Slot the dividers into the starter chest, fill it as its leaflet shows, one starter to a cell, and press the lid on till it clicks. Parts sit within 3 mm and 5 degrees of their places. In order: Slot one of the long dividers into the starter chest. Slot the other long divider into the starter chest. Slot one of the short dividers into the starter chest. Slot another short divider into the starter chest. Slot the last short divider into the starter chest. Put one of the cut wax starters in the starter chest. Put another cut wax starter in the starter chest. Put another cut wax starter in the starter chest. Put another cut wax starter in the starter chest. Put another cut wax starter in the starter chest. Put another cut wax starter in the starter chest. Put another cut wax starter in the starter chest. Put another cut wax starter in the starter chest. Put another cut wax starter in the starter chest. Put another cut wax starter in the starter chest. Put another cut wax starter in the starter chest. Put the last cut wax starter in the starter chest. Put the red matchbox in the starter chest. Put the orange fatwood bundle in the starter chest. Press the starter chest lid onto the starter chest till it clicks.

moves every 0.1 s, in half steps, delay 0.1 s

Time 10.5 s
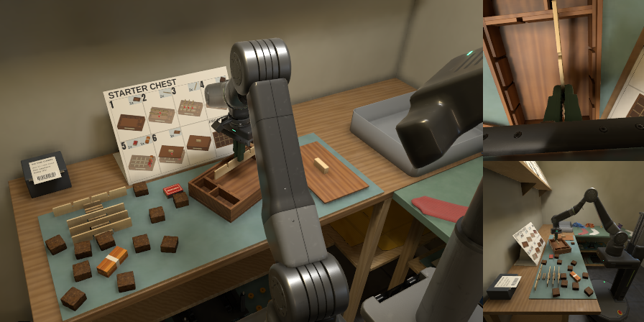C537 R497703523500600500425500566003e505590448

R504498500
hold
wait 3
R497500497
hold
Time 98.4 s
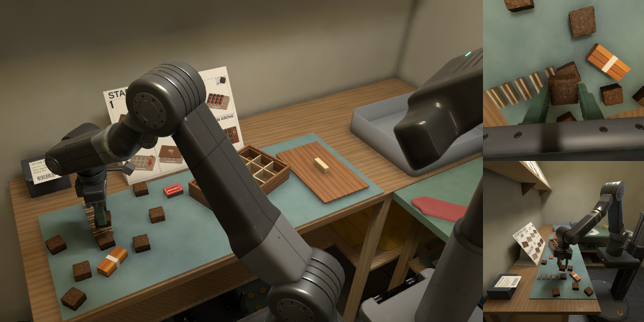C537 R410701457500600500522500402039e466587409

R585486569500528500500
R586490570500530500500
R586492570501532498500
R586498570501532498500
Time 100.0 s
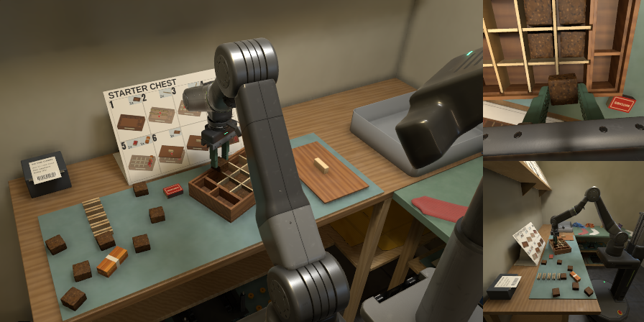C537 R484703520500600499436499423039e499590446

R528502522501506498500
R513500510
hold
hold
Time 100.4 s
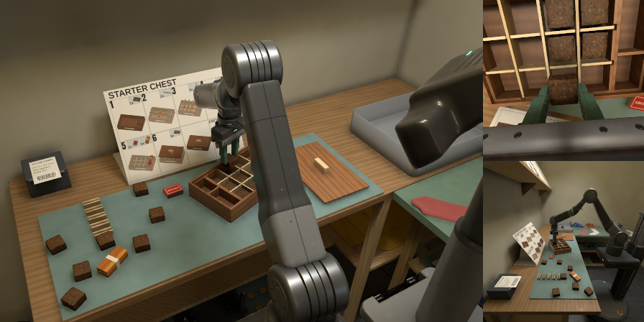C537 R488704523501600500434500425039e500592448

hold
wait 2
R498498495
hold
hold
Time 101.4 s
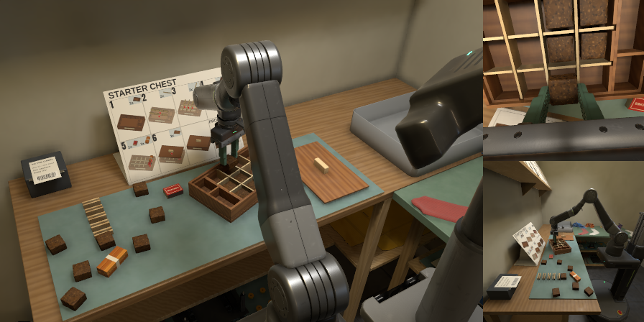C537 R488705523501600499434500425039e500592448

R501536498
R501530498500500500500
R501518498500500500523
R501508498
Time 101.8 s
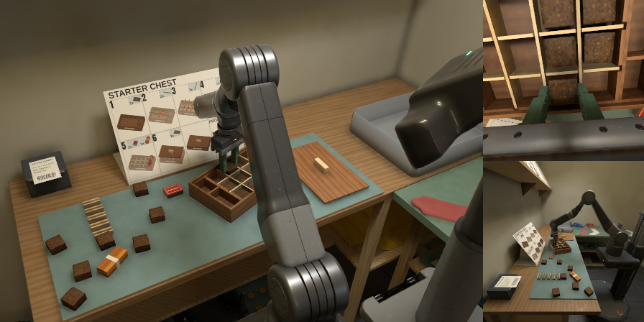C537 R488712523500600500433500425039e499595451

hold
hold
hold
hold
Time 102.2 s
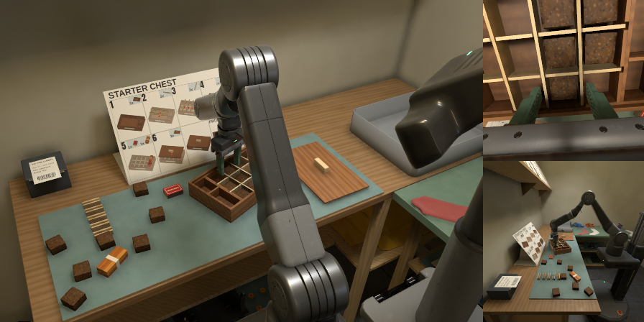C537 R488713523500600500433500425062e499595451

hold
hold
R501486498
R499470497500500500496
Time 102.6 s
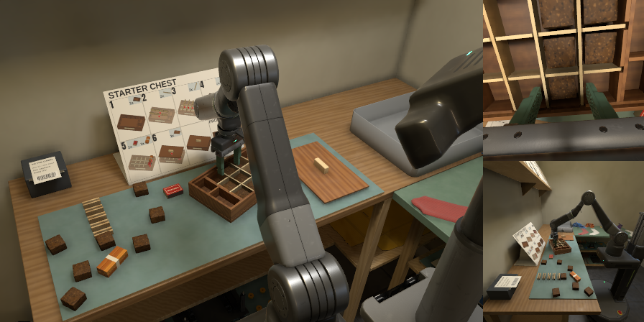C537 R488712523500600500433500425062e499595451

R494450493
R486438486
R467440468500502500500
R446452451500504500500
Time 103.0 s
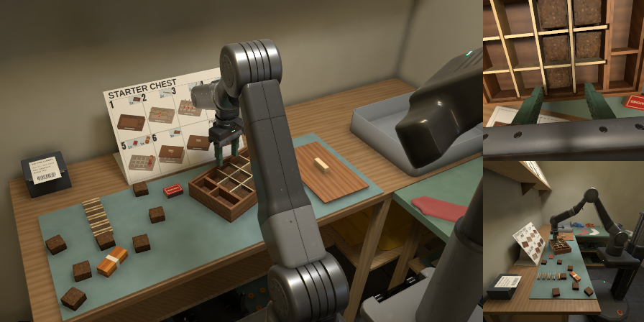C537 R486701521500600500433500426058e500591447

R428468436500504500500
R421482428500506500500
R418494425500508500500
R419502428499508502500
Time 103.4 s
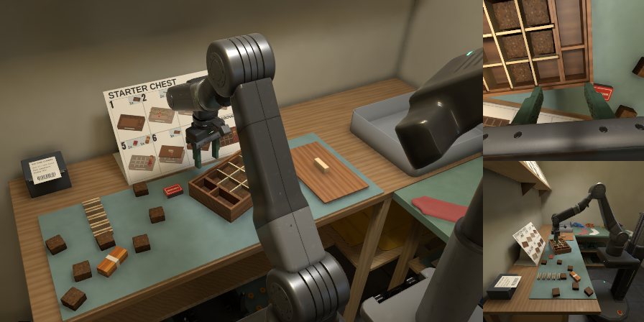C537 R470696507501600500430501429058e495584436

R419506428499508502500
R419508428498508499500
R419512426498508499500
R419516428499510502500
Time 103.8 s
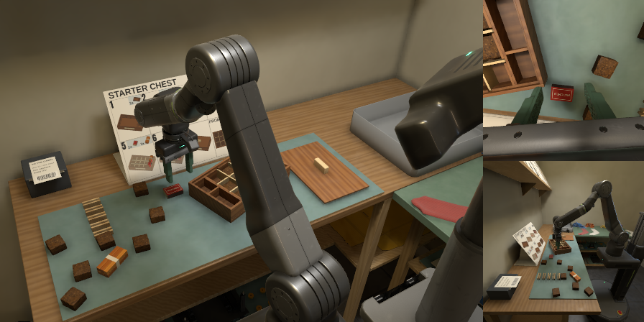C537 R451697491501600500426501433058e487582427

R421516428499510502500
R421518428500510500500
R421518428500508500500
R421520428499508502500
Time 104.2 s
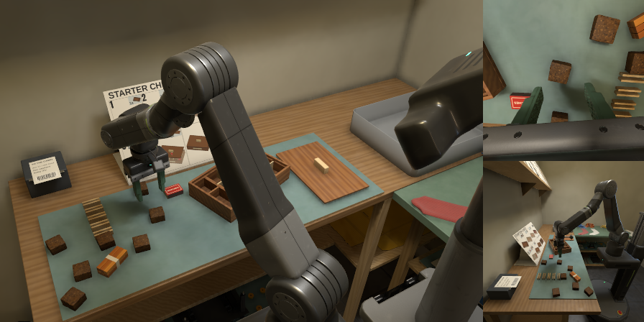C537 R433702475501600500421501439058e478583420

R422520429499508502500
R424520430499508502500
R429518434499506502500
R438514444499504502500
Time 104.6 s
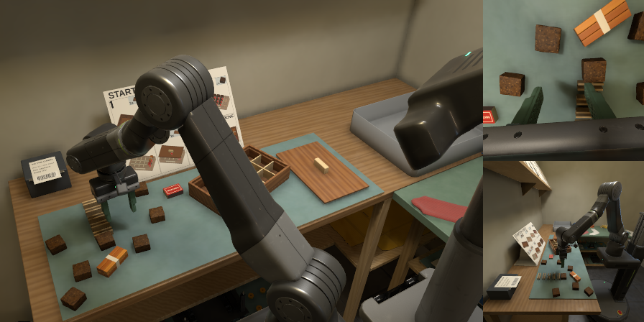C537 R414707458501600500417501444058e466588411

R456508459
R475504475500502500500
R491500490
hold
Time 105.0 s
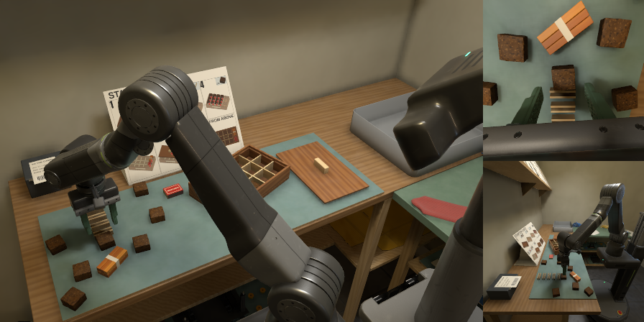C537 R407708452501600500416501446058e462590409

R503498499
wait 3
R504498501
R506498502
hold
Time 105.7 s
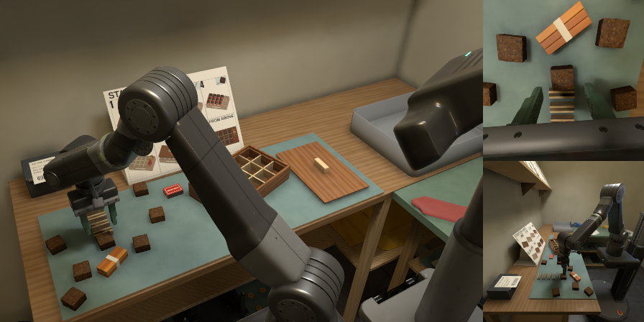C537 R407708452501600500416501445058e462590409

hold
hold
R503510499
R503524499
R503538499
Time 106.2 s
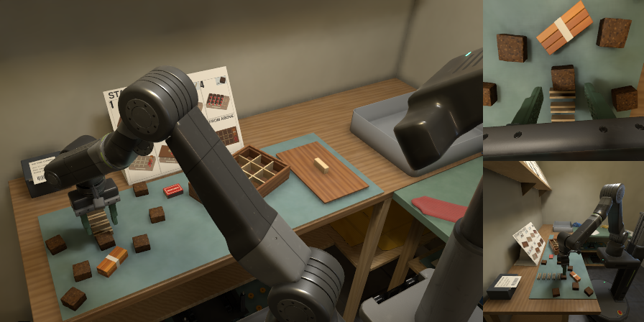C537 R407710453501600500416501445058e461591409

R503544499
R503536499
R504522500
R503508499
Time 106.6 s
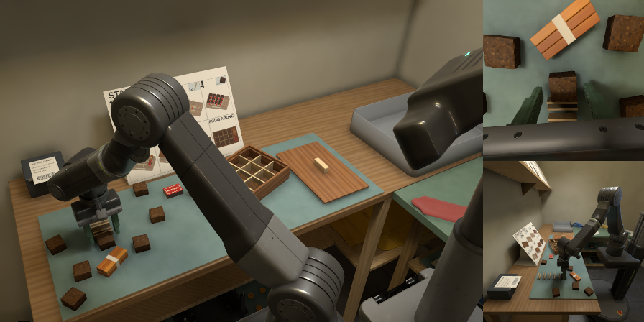C537 R407718452501600500416501445058e458594411

hold
hold
R502498501500500500474
hold
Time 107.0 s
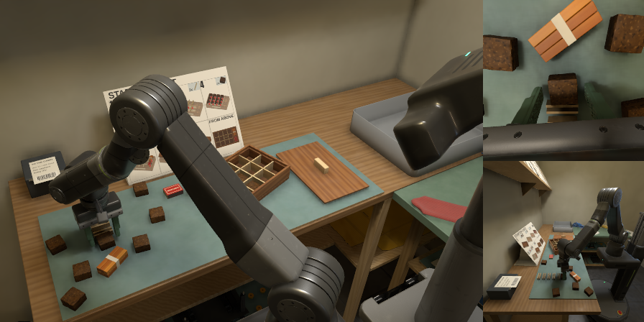C537 R407719452501600500416501445058e457595411

hold
hold
R503498499
hold
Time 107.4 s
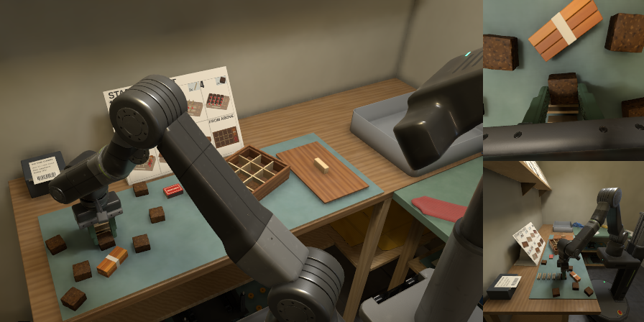C537 R407719453501600500416501445039e457595411

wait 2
R503486499499500502490
R504472500
R514454508
R526442516500498500500
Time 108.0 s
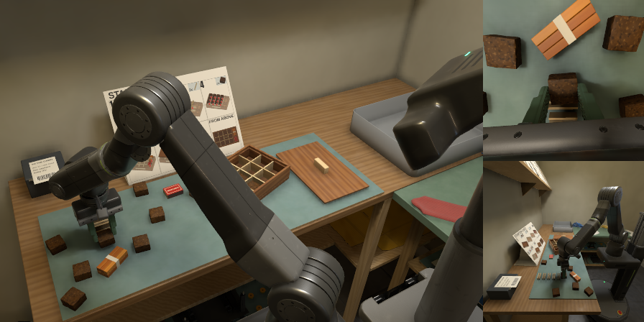C537 R408714453500600500416500445039e461592410

R549442534
R571450549500498500500
R583460558500496500500
R586468561501494498500
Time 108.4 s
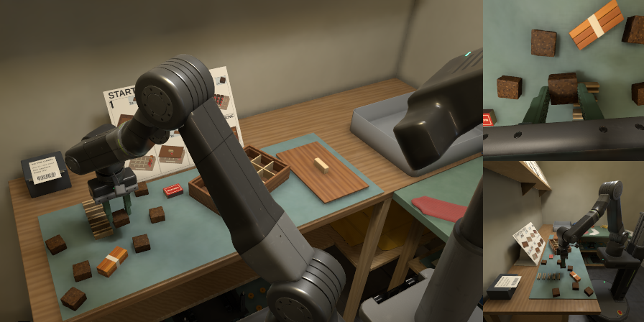C537 R419704461500600499417499444039e469586412

R588474562501494498500
R590480561501494498500
R592482561500492500500
R591486563500492500500
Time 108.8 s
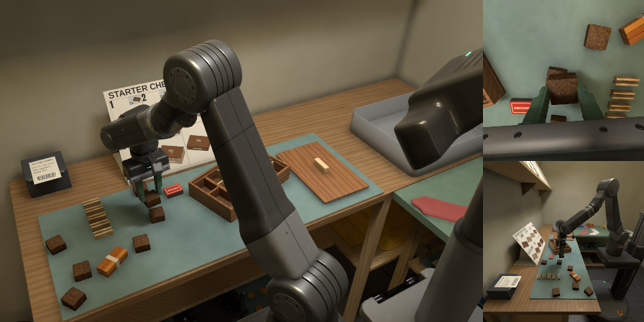C537 R441699477500600499421500439039e482581419

R591488565503492499500
R589490563503492499500
R589494563500492500500
R591496563500492500500
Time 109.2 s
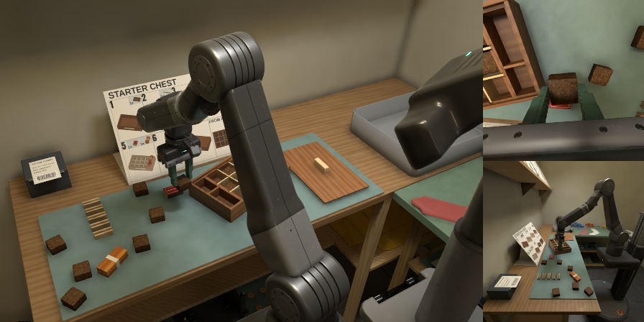C537 R461697491500600500425500434039e491580426

R591498563501492498500
R589500563501492498500
R589504563500492500500
R589506563502492501500
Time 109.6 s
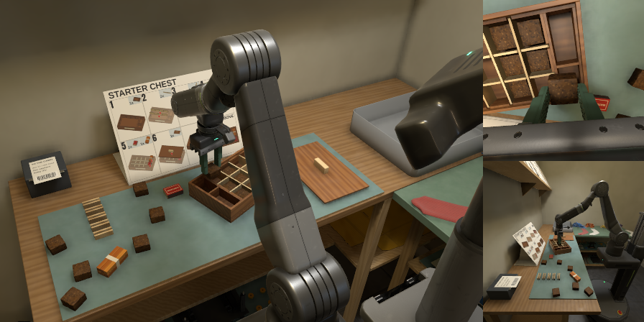C537 R478697504500600499428500430039e497581432

R589510563503494499500
R586514561501494498500
R577520556500494500500
R567522548
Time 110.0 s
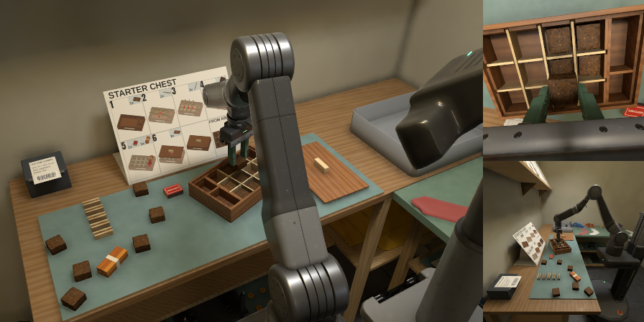C537 R499701519500600499433499426039e506587445

R550516532503498499500
R530510518
R510504506
hold
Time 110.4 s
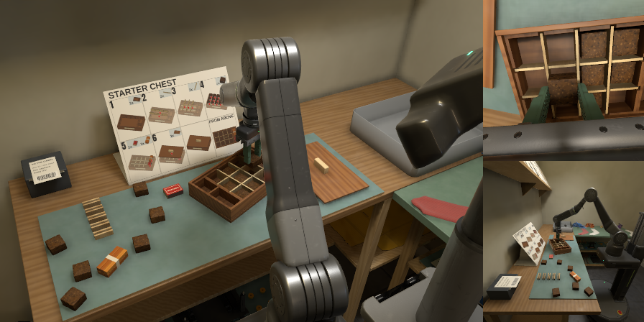C537 R507704524500600500433500425039e509590449

hold
hold
hold
R501498498
R499498497
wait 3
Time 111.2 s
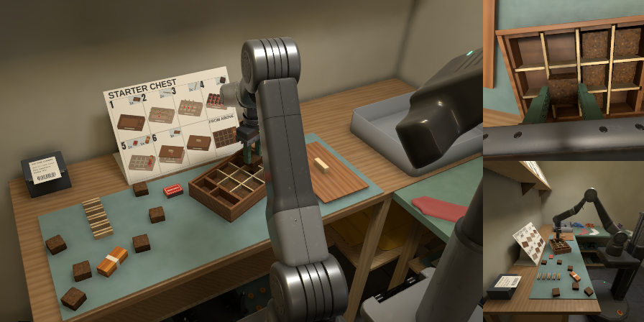C537 R506704524500600500433500425039e509590449

R500506496500498500500
R498518495
R499530497
R501536498
R501528498
